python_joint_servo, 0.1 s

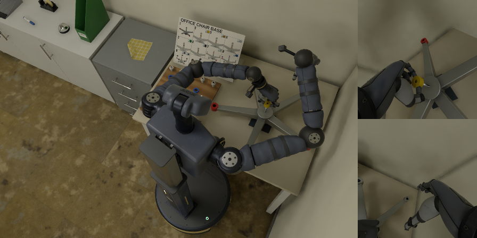R joints 104 40 -70 85 -108 93 -139, 621 -220 1150, 0 0 -100, 100 0 0, 96, tips 15 -12 123, 21 106 124, 4 106 125, -13 107 122, -28 104 102. L joints 77 4 -70 85 75 -70 0, 492 -161 940, 0 0 -100, -23 97 0, 14, tips 18 -26 106, 17 -67 108, 6 -45 63, -10 -43 55, -22 -42 51. Torso joints 617. Base. Camera -302 -423 2300, 29 37 -88, 65 -76 -11
right.servo_j([1.821, 0.701, -1.226, 1.476, -1.876, 1.620, -2.427])
right.gripper.move(0.096)
right.move_thumb(0.015, -0.012, 0.123)
right.move_index(0.021, 0.106, 0.124)
right.move_middle(0.004, 0.106, 0.125)
right.move_ring(-0.013, 0.107, 0.122)
right.move_little(-0.028, 0.104, 0.102)
left.servo_j([1.335, 0.070, -1.219, 1.484, 1.302, -1.226, -0.006])
left.gripper.move(0.014)
left.move_thumb(0.018, -0.026, 0.106)
left.move_index(0.017, -0.067, 0.108)
left.move_middle(0.006, -0.045, 0.063)
left.move_ring(-0.010, -0.043, 0.055)
left.move_little(-0.022, -0.042, 0.051)
torso.move(0.617)
base.move(0.000, 0.000, 0.000)

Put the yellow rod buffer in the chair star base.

left.servo_j([1.325, 0.071, -1.225, 1.483, 1.295, -1.217, -0.010])
left.gripper.move(0.000)
left.move_thumb(0.018, -0.034, 0.103)
left.move_index(0.019, -0.055, 0.102)
left.move_middle(0.006, -0.045, 0.062)
left.move_ring(-0.010, -0.044, 0.055)
